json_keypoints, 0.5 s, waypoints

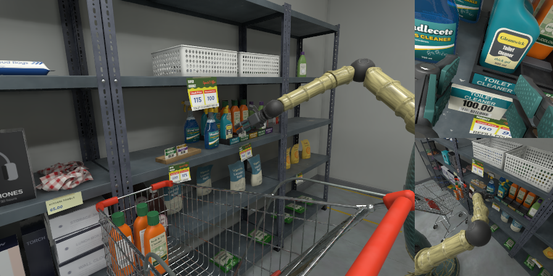R 912 -223 485, 86 -11 -50, -13 -99 -1, 65. Base. Camera 268 930 709, 60 -77 -21, -79 -61 -4
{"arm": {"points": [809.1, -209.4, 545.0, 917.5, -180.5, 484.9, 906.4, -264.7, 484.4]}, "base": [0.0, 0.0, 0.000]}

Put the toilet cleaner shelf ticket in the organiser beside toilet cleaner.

{"arm": {"points": [869.2, -252.6, 536.4, 976.9, -229.9, 475.9, 966.9, -303.0, 475.7]}}
